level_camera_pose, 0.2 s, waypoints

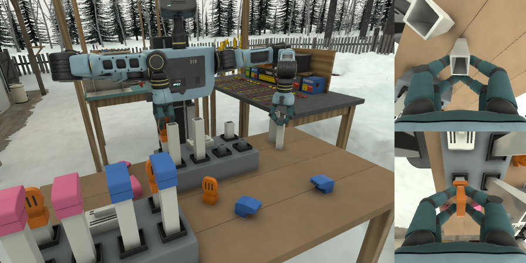R -131 306 781, 1 100 -1, 41 -2 -91, 7, tips 19 -11 131, 19 13 131, -19 13 130, -19 -11 130. L 340 373 922, 0 100 1, 88 1 -47, 21, tips 19 18 130, 19 -19 131, -19 -5 126, -19 5 126. Base. Camera 505, -2 40 92, 100 4 0
R467576445501600499541498409007t500500500i500500500m500500500r500500500 L585593481500600501588501453021t500500500i500500500m500500500r500500500 B500500500

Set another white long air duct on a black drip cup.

R467577445501600499541499409000t500505497i500491496m500492497r500508496 L584589480500600501588500452006t500481492i500531484m500517490r500484491
